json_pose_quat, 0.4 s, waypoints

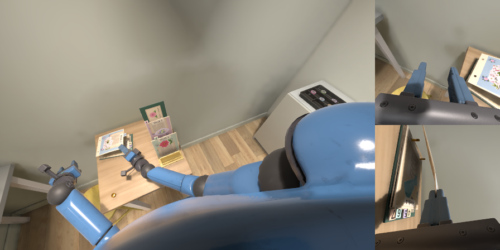R 547 205 880, 85 52 -5, -5 17 98, 2. L 499 442 939, 76 32 -56, 35 -94 -5, 42. Base. Camera 96 -25 1620, 52 -20 -83, -36 -93 0
{"right": {"position": [0.547, 0.205, 0.880], "rotation": [0.389, 0.299, 0.660, 0.569], "gripper": 0.002}, "left": {"position": [0.499, 0.442, 0.939], "rotation": [0.105, -0.872, -0.145, -0.455], "gripper": 0.042}, "base": [0.000, 0.000, 0.000]}

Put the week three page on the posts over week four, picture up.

{"right": {"position": [0.545, 0.202, 0.872], "rotation": [0.385, 0.307, 0.658, 0.570], "gripper": 0.000}}
